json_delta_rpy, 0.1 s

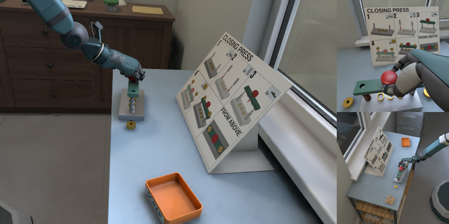R 660 -72 120, 52 41 -75, 62 -78 0, 22, tips 15 20 124, 15 70 125, 6 44 67. Camera 287 -837 502, 49 71 -51, 85 -51 10

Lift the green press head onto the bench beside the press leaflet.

{"arm": {"position": {"x": 0.2, "y": -0.1, "z": 6.4}, "grip": 0.08}}
